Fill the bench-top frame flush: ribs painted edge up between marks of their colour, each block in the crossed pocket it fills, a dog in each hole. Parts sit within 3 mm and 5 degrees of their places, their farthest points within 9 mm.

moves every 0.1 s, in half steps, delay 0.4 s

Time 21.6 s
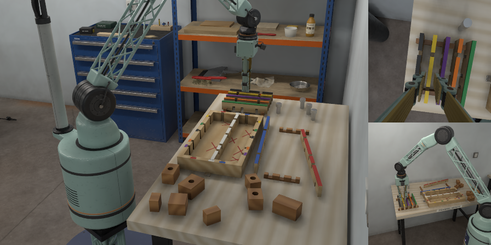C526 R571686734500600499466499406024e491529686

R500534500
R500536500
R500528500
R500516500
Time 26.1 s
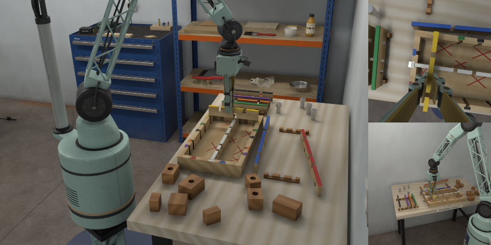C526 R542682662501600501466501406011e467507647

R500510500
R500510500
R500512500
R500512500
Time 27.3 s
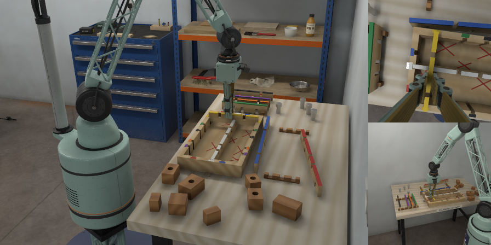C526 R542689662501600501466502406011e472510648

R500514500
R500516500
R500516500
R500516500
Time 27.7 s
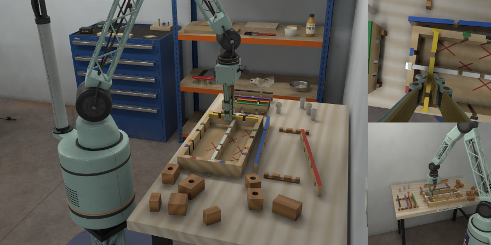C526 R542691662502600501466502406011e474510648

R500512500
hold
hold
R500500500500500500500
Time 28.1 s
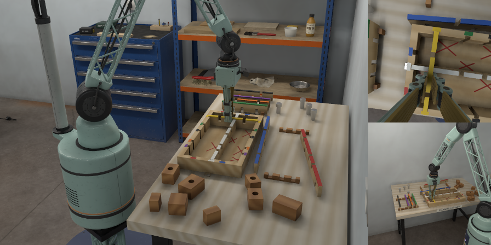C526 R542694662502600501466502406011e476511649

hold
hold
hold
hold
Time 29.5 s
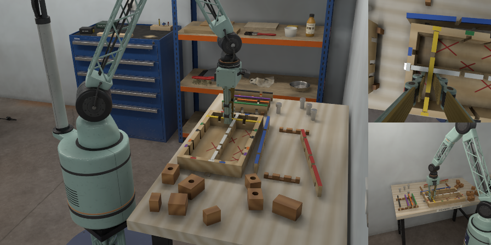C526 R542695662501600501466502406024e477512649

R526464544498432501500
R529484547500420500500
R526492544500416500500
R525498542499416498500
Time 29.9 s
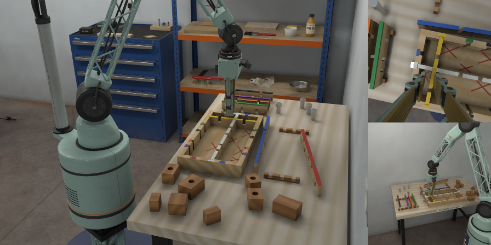C526 R544684666501600501476502403024e471509648

R525498540501418497500
R522498537502418499500
R523500534502418499500
R521502535502418499500
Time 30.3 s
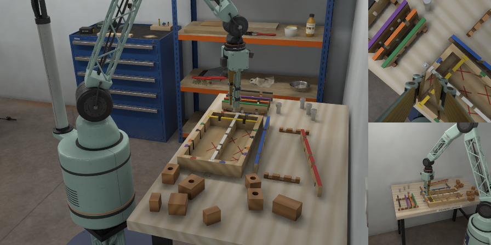C526 R550680675500600500532500405024e471509652

R521500535502418499500
R521500535499416498500
R523500534499416498500
R521502535502418499500
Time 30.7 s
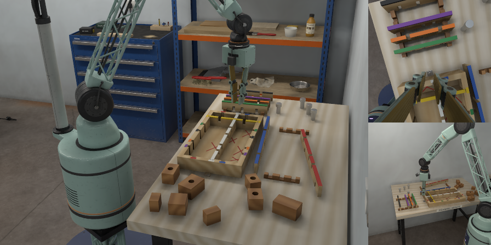C526 R554680682500600500579500439024e474512656

R522502537502418499500
R522500537502418499500
R522498539499418498500
R524500538500418500500
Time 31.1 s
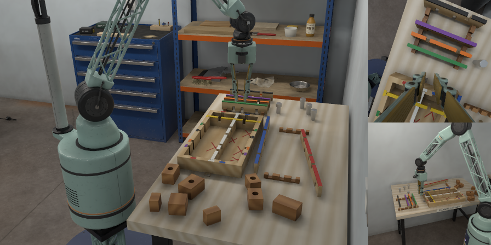C526 R559680689500600500600500495024e478514660

R525502542502416499500
R528504543502420499500
R529506547502426499500
R527514548502442499500
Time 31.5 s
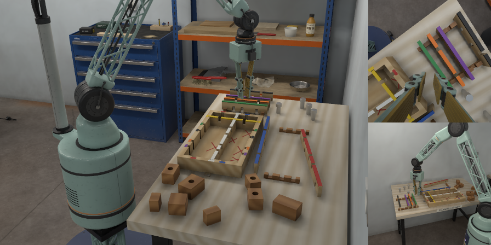C526 R563680697500600499586500551024e481516664

R526522544502462499500
R520526533501482497500
R513526519
R505516507
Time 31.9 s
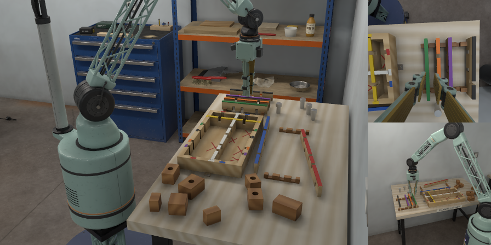C526 R569681706499600499546501589024e486520670

hold
R497500499502500499500
hold
R500500500
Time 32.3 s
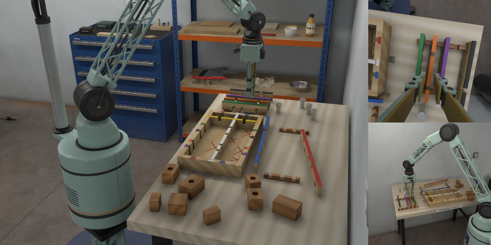C526 R573686712500600499534501594024e491525675

hold
R500510500
R500522500
R500532500
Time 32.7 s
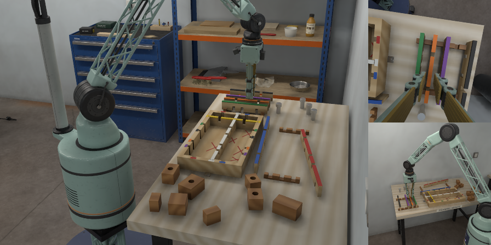C526 R573686712500600500534500594024e491525674

R498534501
R498530501
R500522500
hold
R500502500
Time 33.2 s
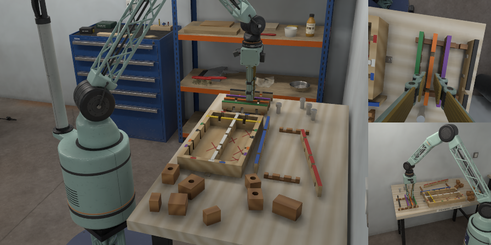C526 R573690712500600500534500594024e493527675

hold
hold
R500500500500500500476
R500502500
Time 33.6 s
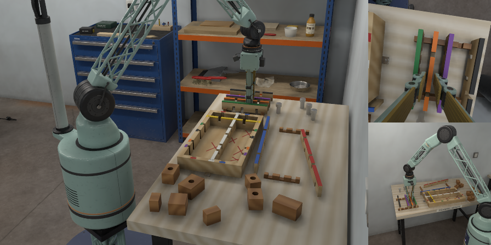C526 R572695712500600500534500594024e495529676

hold
hold
hold
R500498500
R500482500
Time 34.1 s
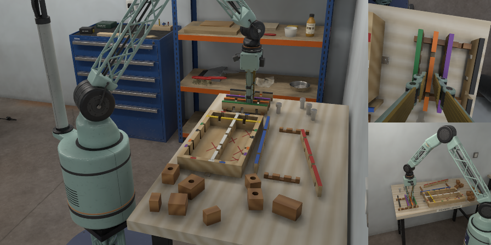C526 R572695712500600500534500594015e495529676

R499460498
R495432493500504500500
R491420480500512500500
R476424451500534500500
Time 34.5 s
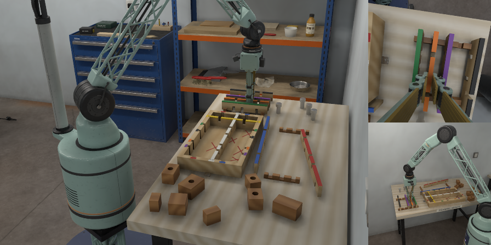C526 R572695712500600500534500594011e495529676

R464442422501556502500
R453468404501572502500
R453486402499578503500
R457500407497582503500
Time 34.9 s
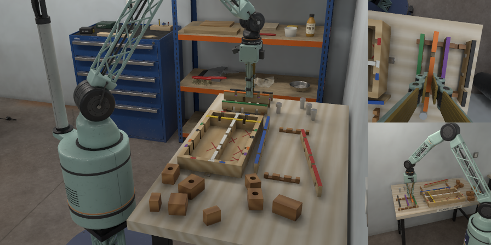C526 R572683710501600500538500593011e488523673

R460500412496582506500
R462500418497582503500
R461500420497582503500
R462502422497582503500
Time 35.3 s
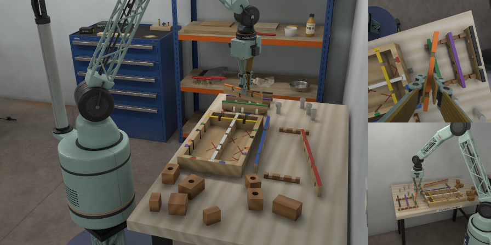C526 R563675693502600502576497565011e477514661

R465502425497582503500
R465500425497582503500
R465500425496582501500
R465500425496582501500
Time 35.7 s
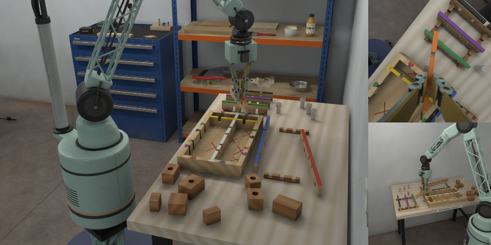C526 R555675676501600502599499512011e471509652

R465502425497582503500
R464500422499582503500
R463500420499582503500
R462500416496582501500
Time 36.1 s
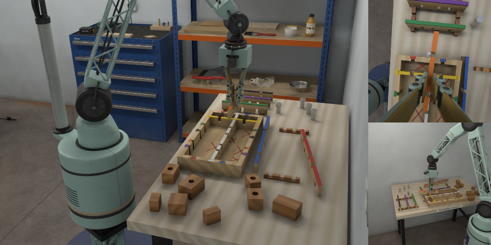C526 R547675660501600501589500455011e465506645

R461500414496582501500
R455500408496582501500
R453500402497578503500
R453502402497568503500
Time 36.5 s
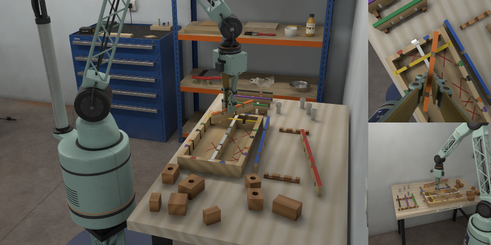C526 R540675645501600502549502413011e459504638

R458508406495556504500
R462516418494534502500
R470524432494514502500
R478526457494504502500
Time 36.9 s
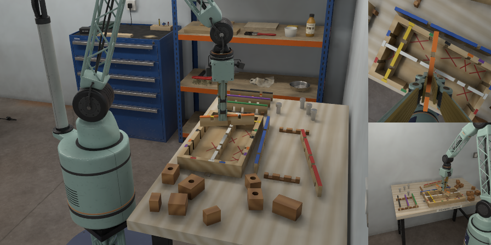C526 R531675626501600502493502400011e452501630

R492526477
R497516492
hold
hold
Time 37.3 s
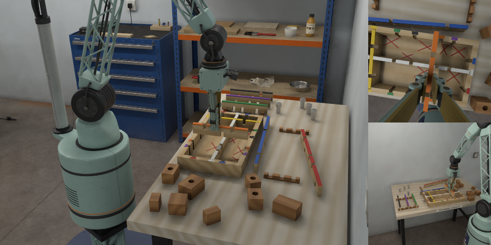C526 R523678609501600502466503406011e450501624

hold
hold
R502502499498500501500
R502506499
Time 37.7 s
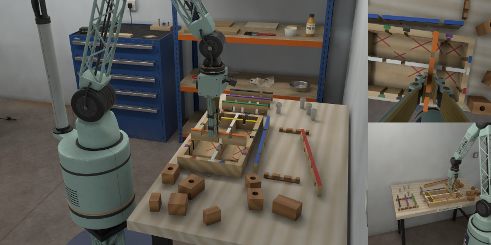C526 R521681606500600500465500406011e453502623

R502510499
R500510500
R498510501
R498510501
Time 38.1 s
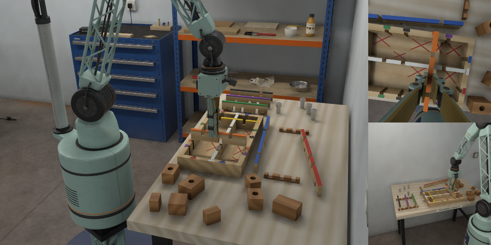C526 R521682606500600499465500406011e453502623

R500512500
R502512499
R500512500
R500510500
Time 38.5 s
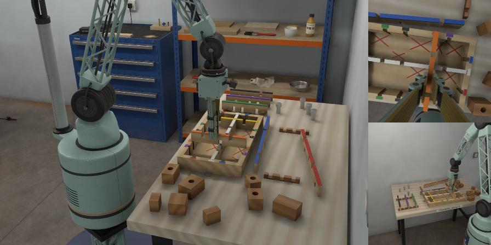C526 R521684606500600499465499406011e455503623

R500510500
R500512500
R500512500
R500510500
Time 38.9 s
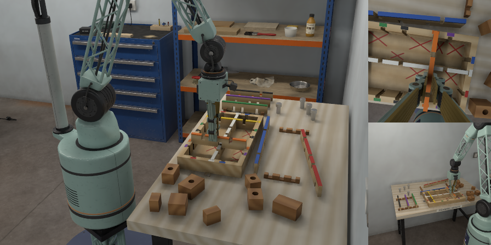C526 R521686606500600499465499406011e457503622

R500510500
R500510500
R500512500
R500514500
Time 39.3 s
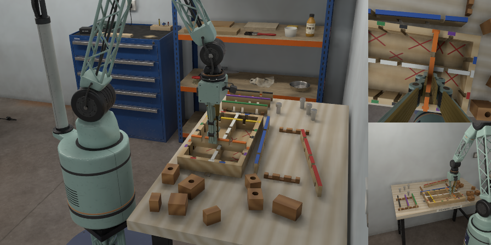C526 R521689606500600499465499406011e460504621

R500516500
R500514500
R500514500
R500514500
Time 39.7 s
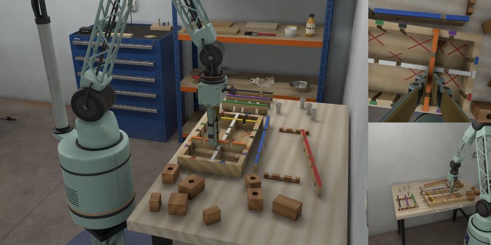C526 R521691606500600499465499406011e461505621

R500514500
R500514500
hold
hold
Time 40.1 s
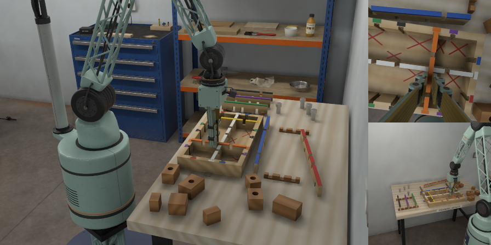C526 R521693606500600499465499406011e464506620

R500500500
hold
hold
hold
hold
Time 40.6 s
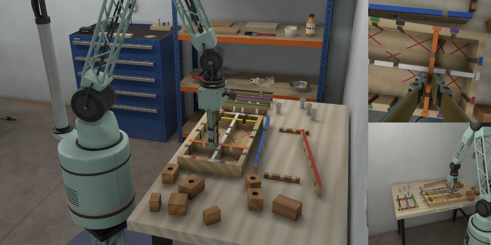C526 R521695606500600499465499406011e466507620

hold
R500500500500500500513
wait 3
R500492500
R500476500
R510456499498502501500
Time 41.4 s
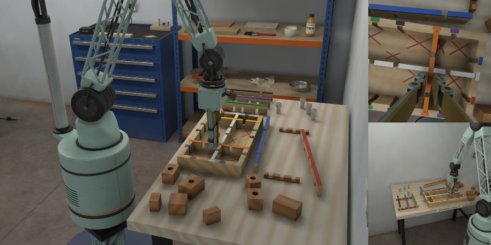C526 R521695606500600499465499406021e465507620

R530442494500508500500
R559446488500520500500
R593464480500534500500
R617484476501546502500
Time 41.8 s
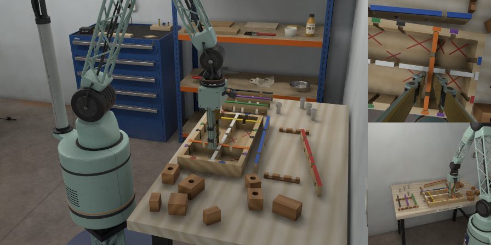C526 R521693606500600499465499406024e464506621

R628498472502556499500
R630500471501564497500
R630502473499568496500
R632502472499570496500
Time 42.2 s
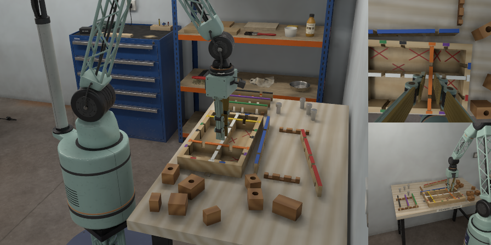C526 R532682604500600499453499412024e461505621

R630502473499570496500
R632502470500568494500
R632504470500564494500
R626504472498558494500
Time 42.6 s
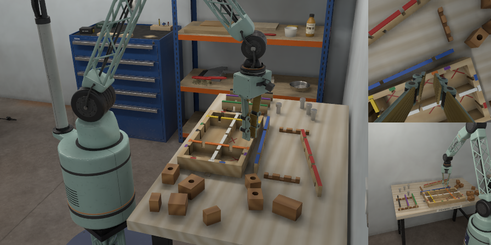C526 R558681598498600500420498439024e479513617

R618506475498548494500
R603512479498536494500
R584522481500522494500
R561530487500512494500
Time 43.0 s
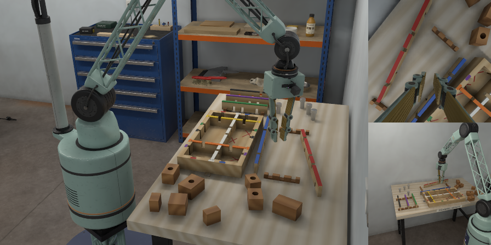C526 R584681592498600500402498483024e496524613

R533530492
R514522497
R504512501
hold
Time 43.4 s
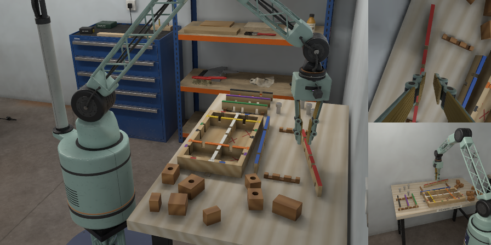C526 R605683588498600500400498510024e510536610

hold
hold
R500512500
R497524499
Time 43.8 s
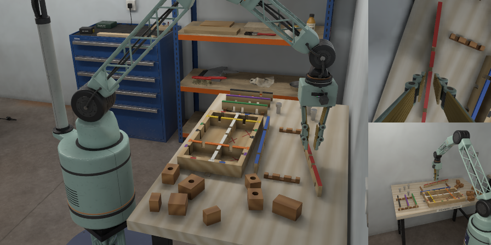C526 R610688587500600500401499512024e514539609

R499534498
R499534498
R500530500
R500520500
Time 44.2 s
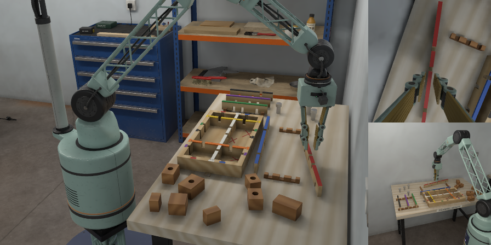C526 R610688587500600500401500512024e514539609

hold
R500502500
hold
hold
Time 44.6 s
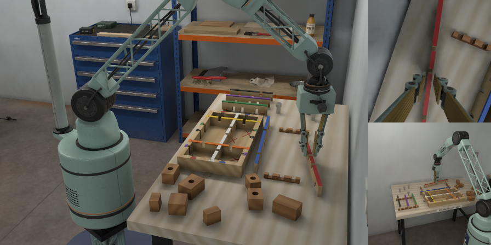C526 R610695587500600500401500512024e516542608

R500500500500500500476
R500502500
hold
hold
hold
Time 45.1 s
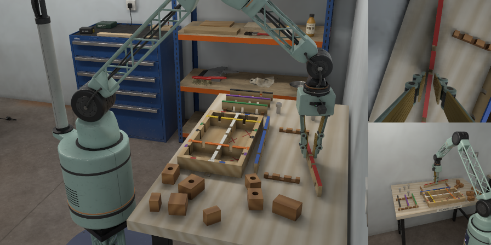C526 R610696587500600500401500512024e517542608

R500498500
R500484500
R498464501
R496434501
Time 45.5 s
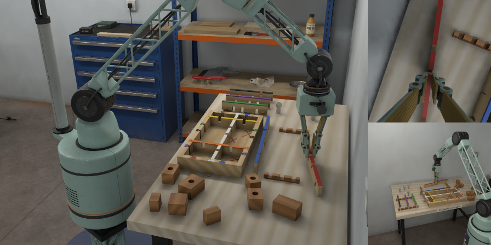C526 R610697587500600500401500512011e517542608

R489418506500496500500
R467418516501476502500
R443434524499454503500
R422458532499436503500
R415476536501426502500
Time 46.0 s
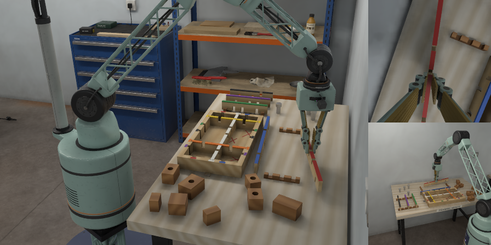C526 R609690587501600500401501512011e513539609

R417492536501422504500
R422498532501424504500
R426500530499424504500
R428498530499422504500
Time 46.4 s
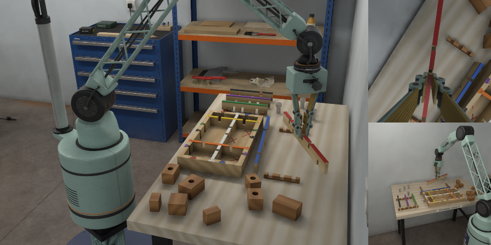C526 R599676591501600499401501483011e501528613

R432498530499422504500
R434500530501424504500
R435500527501424504500
R435500527501424502500
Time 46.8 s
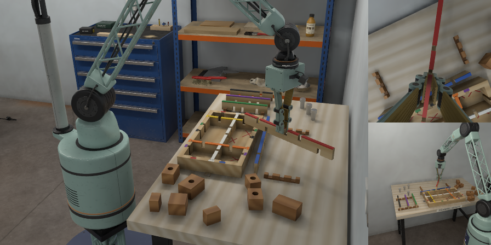C526 R583675598502600500426501433011e489519617

R433498528501422502500
R433498528501424502500
R432498528501424504500
R432500530501424504500
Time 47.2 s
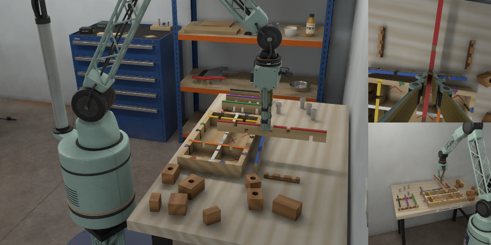C526 R569675604501600500473500404011e480513621

R428500532499422504500
R425498533499422503500
R419498535501424502500
R413498537501428502500
